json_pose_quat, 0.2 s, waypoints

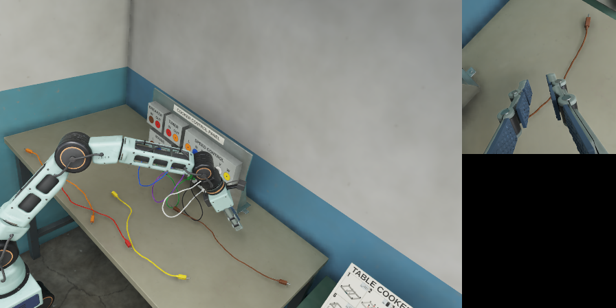R 647 -366 151, 45 -32 -84, -57 -82 0, 26. Base. Camera -175 -845 1072, 68 47 -57, 66 -72 20
{"arm": {"position": [0.647, -0.366, 0.151], "rotation": [0.088, 0.915, -0.287, 0.271], "gripper": 0.026}, "base": [0.000, 0.000, 0.000]}

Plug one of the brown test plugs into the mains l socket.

{"arm": {"position": [0.655, -0.416, 0.138], "rotation": [0.106, 0.896, -0.329, 0.279]}}
